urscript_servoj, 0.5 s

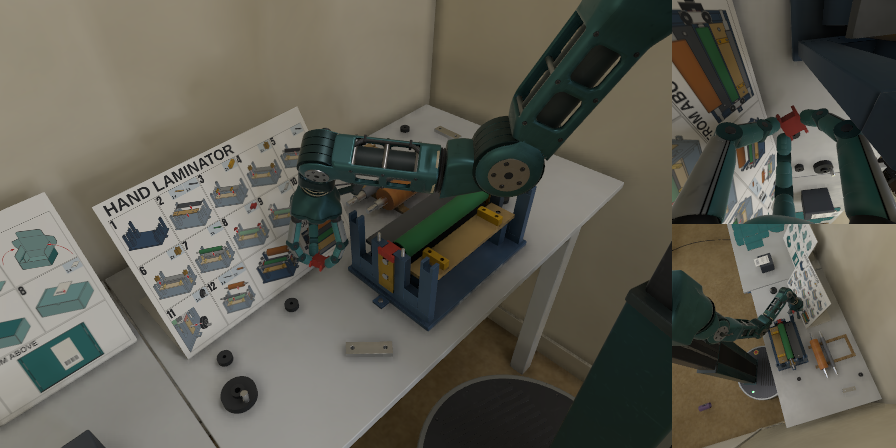R joints -55 17 78 -28 -80 -102, 349 349 74, -11 18 -98, -94 30 16, 22, tips 0 -14 151, 26 15 155, -12 7 152. Torso joints 783. Base. Camera -253 528 695, 70 -27 -66, -41 -91 -7
servoj([-0.9623, 0.3045, 1.3586, -0.4822, -1.3985, -1.7865])
rq_move(216)
set_thumb([0.000, -0.014, 0.151])
set_index([0.026, 0.015, 0.155])
set_middle([-0.012, 0.007, 0.152])
set_torso([0.783])
set_base([0.000, 0.000, 0.0000])

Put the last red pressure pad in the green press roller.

servoj([-0.7967, 0.2763, 1.5326, -0.3003, -1.7393, -1.2959])
rq_move(241)
set_thumb([0.000, -0.009, 0.149])
set_index([0.007, 0.004, 0.147])
set_middle([-0.003, 0.002, 0.146])
set_base([0.000, 0.000, -0.0002])
